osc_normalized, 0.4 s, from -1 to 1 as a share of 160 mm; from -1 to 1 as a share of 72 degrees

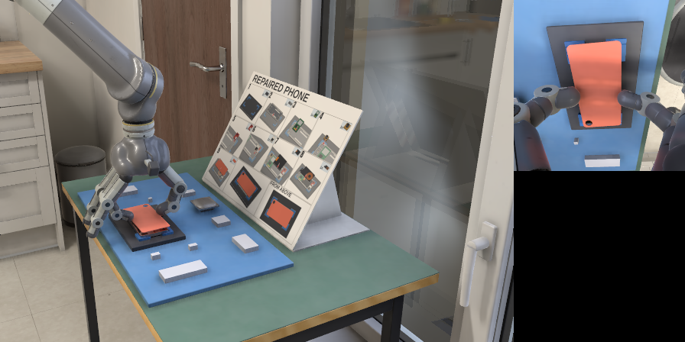R 631 -5 39, 0 0 -100, -100 2 0, 45, tips 0 -36 158, 30 109 169, 0 33 160, -30 108 169. Base. Camera 408 -1069 553, 38 85 -36, 91 -40 0

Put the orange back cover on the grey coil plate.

[0.000, 0.028, -0.014, 0.001, 0.000, -0.028, 0.61, 0.000, 0.000, 0.000, 0.000, 0.000, 0.000, 0.000, 0.000, 0.000, 0.000, 0.000, 0.000, 0.000, 0.000, 0.000]
